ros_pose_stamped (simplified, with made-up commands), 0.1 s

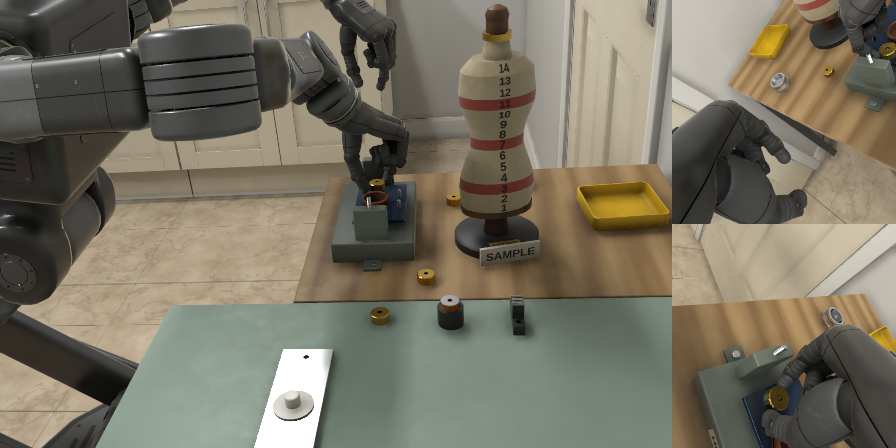R 472 31 58, -1 -1 -100, 77 63 -1, 12, tips 16 28 124, 15 66 126, 6 44 69, -9 40 61, -21 40 55. L 456 242 139, 0 0 -100, -86 51 0, 16, tips 15 -25 124, 15 -68 125, 7 -44 74, -10 -40 66, -22 -39 59. Base. Camera 560 -923 518, -14 87 -48, 99 10 -10
right_pose: {position: {x: 0.4725, y: 0.0312, z: 0.0583}, orientation: {x: -0.429, y: -0.903, z: 0.006, w: 0.001}}
right_gripper: {position: 0.0117}
right_thumb: {thumb_x: 0.0158, thumb_y: 0.0284, thumb_z: 0.1242}
right_index: {index_x: 0.0153, index_y: 0.0661, index_z: 0.1255}
right_middle: {middle_x: 0.0064, middle_y: 0.0441, middle_z: 0.0688}
right_ring: {ring_x: -0.0095, ring_y: 0.0402, ring_z: 0.0611}
right_little: {little_x: -0.0214, little_y: 0.0401, little_z: 0.0550}
left_pose: {position: {x: 0.4563, y: 0.2418, z: 0.1389}, orientation: {x: 0.493, y: -0.870, z: 0.001, w: 0.001}}
left_gripper: {position: 0.0159}
left_thumb: {thumb_x: 0.0153, thumb_y: -0.0251, thumb_z: 0.1244}
left_index: {index_x: 0.0152, index_y: -0.0684, index_z: 0.1255}
left_middle: {middle_x: 0.0066, middle_y: -0.0437, middle_z: 0.0742}
left_ring: {ring_x: -0.0100, ring_y: -0.0404, ring_z: 0.0657}
left_little: {little_x: -0.0215, little_y: -0.0392, little_z: 0.0594}
base: {forward: 0.0000, left: 0.0000, turn_left: 0.000}

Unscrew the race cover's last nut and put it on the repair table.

right_pose: {position: {x: 0.4733, y: 0.0317, z: 0.0586}, orientation: {x: -0.644, y: -0.765, z: 0.003, w: 0.001}}
right_gripper: {position: 0.0122}
right_thumb: {thumb_x: 0.0158, thumb_y: 0.0287, thumb_z: 0.1242}
right_index: {index_x: 0.0152, index_y: 0.0658, index_z: 0.1254}
right_middle: {middle_x: 0.0064, middle_y: 0.0440, middle_z: 0.0689}
right_ring: {ring_x: -0.0096, ring_y: 0.0407, ring_z: 0.0607}
right_little: {little_x: -0.0209, little_y: 0.0399, little_z: 0.0542}
left_pose: {position: {x: 0.4565, y: 0.2418, z: 0.1389}, orientation: {x: 0.493, y: -0.870, z: 0.002, w: 0.001}}
left_gripper: {position: 0.0156}
left_thumb: {thumb_x: 0.0154, thumb_y: -0.0253, thumb_z: 0.1244}
left_index: {index_x: 0.0151, index_y: -0.0679, index_z: 0.1254}
left_middle: {middle_x: 0.0065, middle_y: -0.0438, middle_z: 0.0744}
left_ring: {ring_x: -0.0100, ring_y: -0.0404, ring_z: 0.0654}
left_little: {little_x: -0.0213, little_y: -0.0393, little_z: 0.0595}
base: {forward: 0.0001, left: 0.0001, turn_left: 0.000}
